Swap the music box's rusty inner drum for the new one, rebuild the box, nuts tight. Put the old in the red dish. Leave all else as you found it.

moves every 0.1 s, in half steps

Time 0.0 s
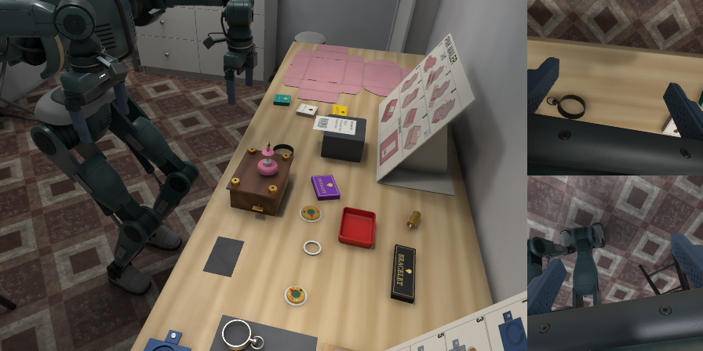C538 R422607425501600500463500407110e348550409 L488628501500600500537500593110e482581576

hold
L500490500
L500472500
L500446500
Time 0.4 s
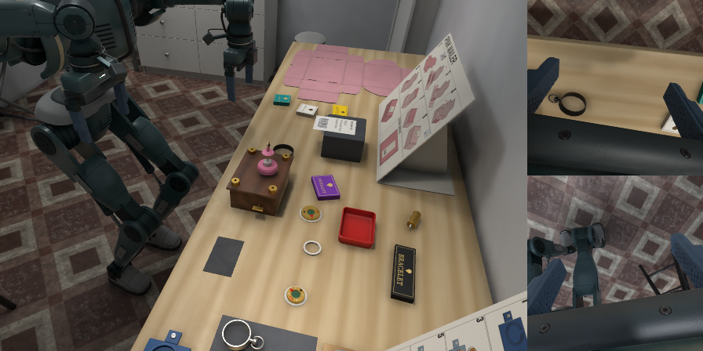C538 R422607425501600500463500407110e348550409 L488624501500600500537500593110e482580576

L500424500
L500428500
L500448500e494456500
L499472498e494460500
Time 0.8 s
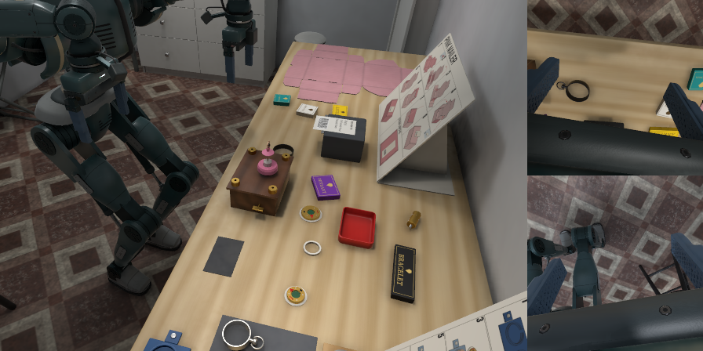C538 R422607425501600500463500407110e348550409 L488611501500600500537500593110e482572575

L500488500
L500498500
hold
hold
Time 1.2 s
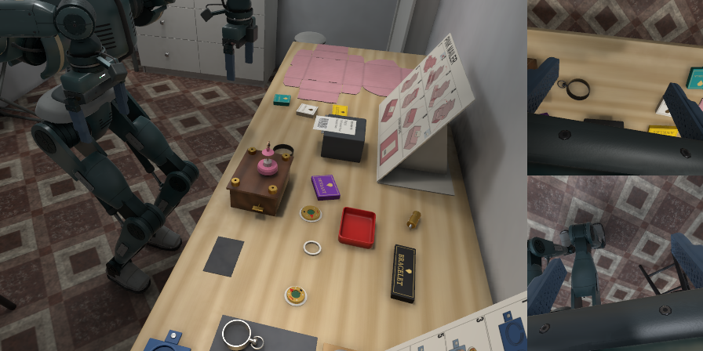C538 R422607425501600500463500407110e348550409 L488610501500600500537499593110e481569575

B503499498
B511496494
B521491487
B532486480
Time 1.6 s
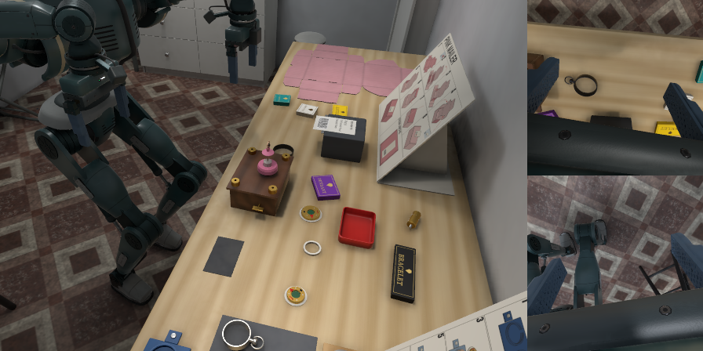C538 R423607420501600500461500408110e349550406 L491610494500600500539500592110e485569570

B542482474
B550479469
B556476465
B561474463
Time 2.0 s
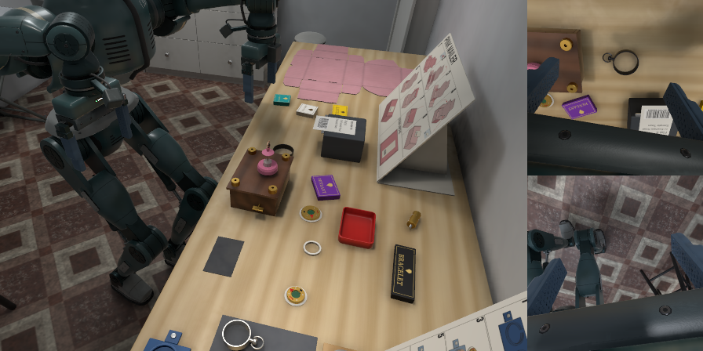C538 R429607399501600500453500412110e353550393 L503610467500600500547500588110e503569545

B563473461
B563472461
B561473462
B558474464
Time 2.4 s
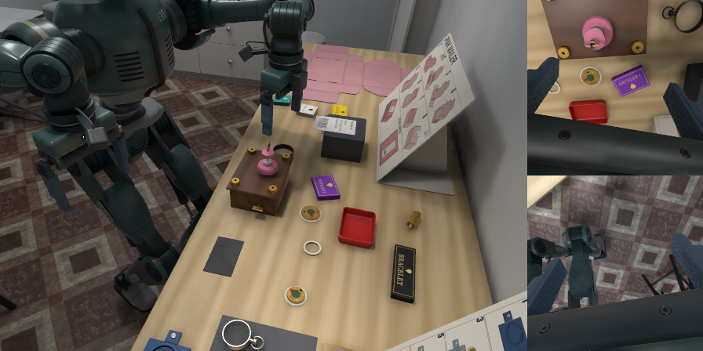C538 R433607376501600500444500417110e357550376 L513610436500600500556499583110e523569510

B553477467
B546480471
B538484476
B528489482
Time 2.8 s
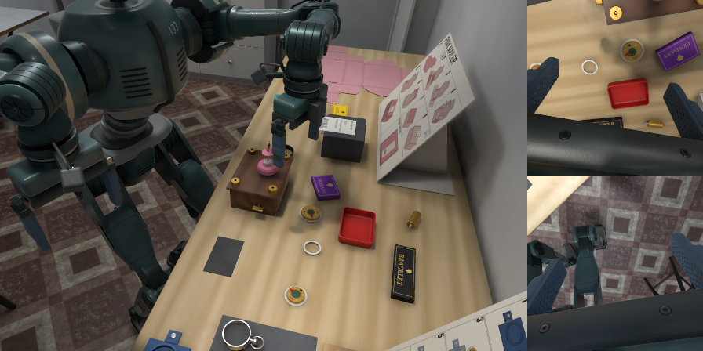C538 R434607354501600500437500423110e359550362 L520611406500600501563499577110e535569481

B517493489
hold
hold
hold
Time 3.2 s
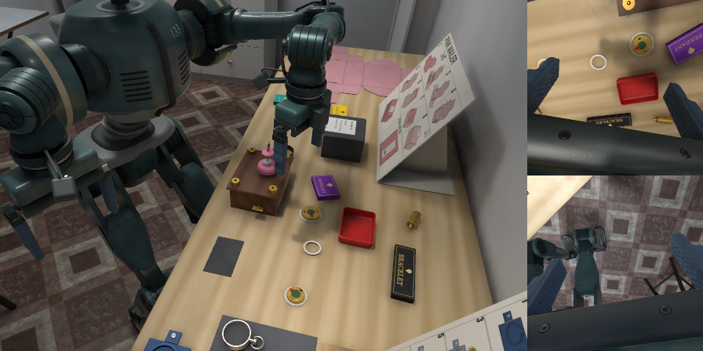C538 R433607351501600500436500423110e359550359 L520610403500600500564499576110e538569475

L500500500499500502500
hold
hold
hold
E503500
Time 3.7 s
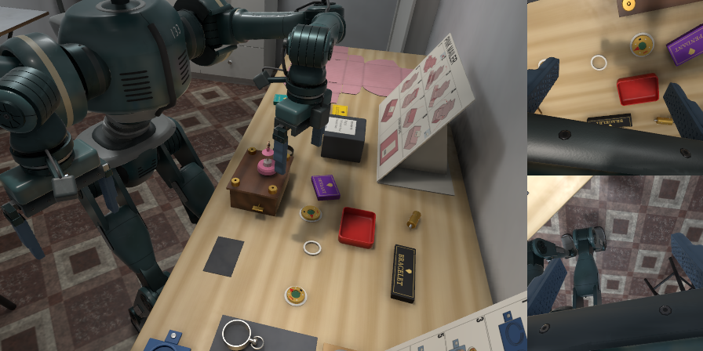C538 R434607351501600500436500423110e359550359 L520610403500600500564500577110e538569475

E521501
E551502
E585504
E611505
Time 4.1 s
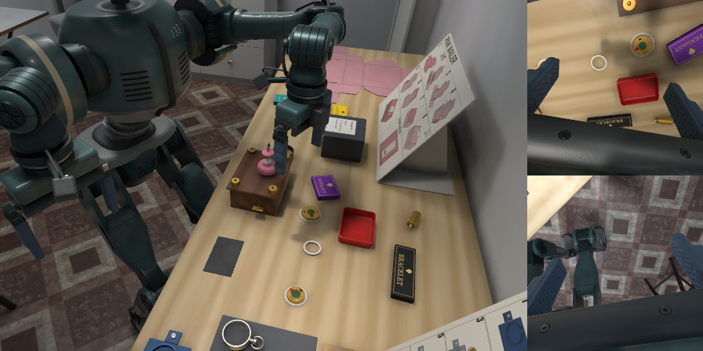C538 R434607351501600500436500423110e359550359 L520610403500600500564500577110e538569475

E621505
E613504
E586503
hold
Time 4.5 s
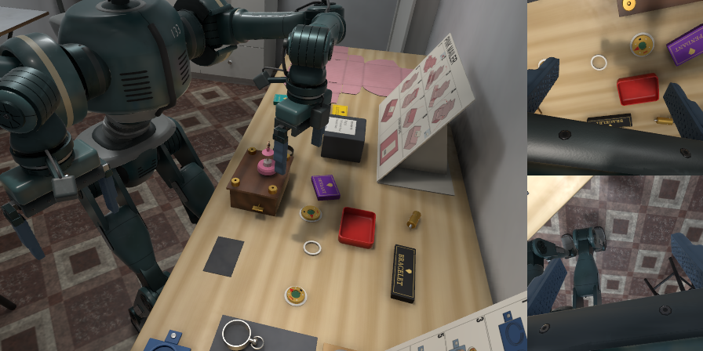C538 R434607351501600500436500423110e359550359 L520610403500600500564500577110e538569475

hold
hold
hold
hold
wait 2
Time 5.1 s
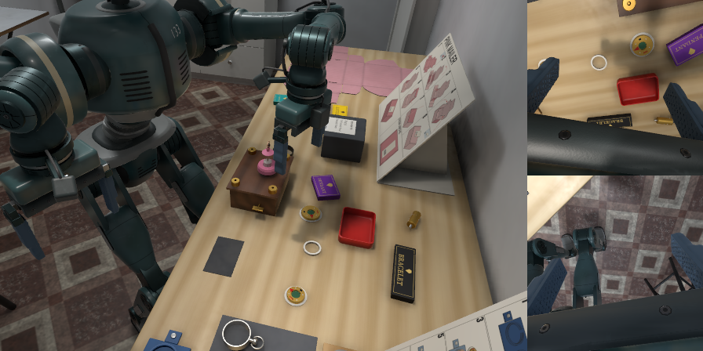C538 R434607351501600500436500423110e359550359 L520610403500600500564500577110e538569475

L490502516500500500462
L479504534
L463508562
L451512583
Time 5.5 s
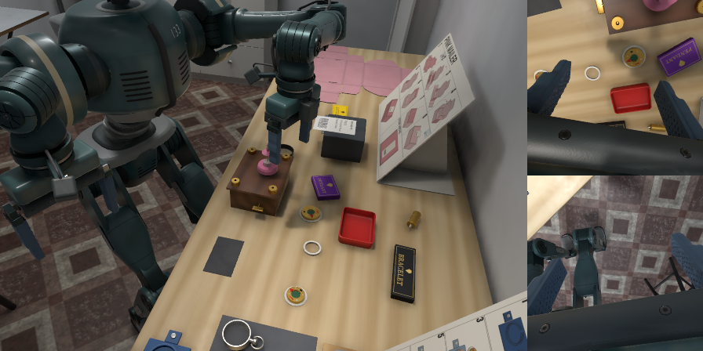C538 R434607351501600500436500423110e359550359 L515612412500600500564500576084e540570480

L442514594
L442512594
L443512592
L449512584502500499500
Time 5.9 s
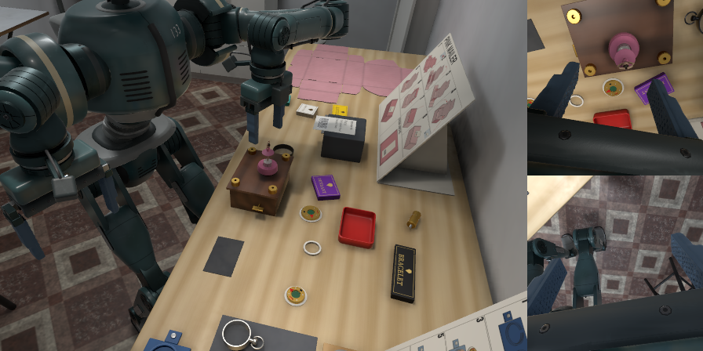C538 R434607351501600500436500423110e359550359 L503614431500600499564501576072e544572492

L463508562
L477504539
L489502518
L496502506
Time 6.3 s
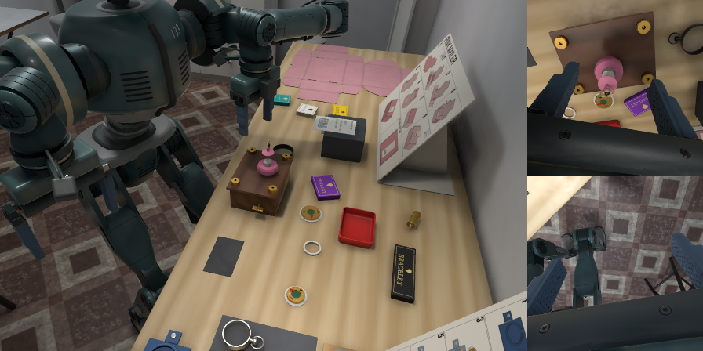C538 R434607351501600500436500423110e359550359 L499615438501600500565500576072e545572497

hold
L500500500
L502502499
L505516496e501502502
L511534490
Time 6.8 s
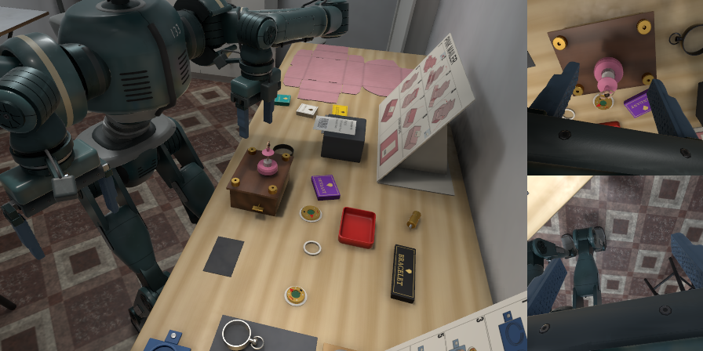C538 R434607351501600500436500423110e359550359 L500617437500600500564500576072e545572497

L521556481
L526574475
L527582474
L526578477
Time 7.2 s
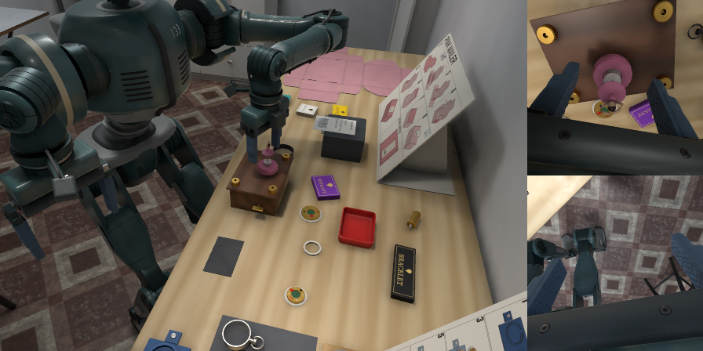C538 R434607351501600500436500423110e359550359 L505632433500600500565500576072e545580496

L518560484
L508540491
L503518497
L500506500500500500493
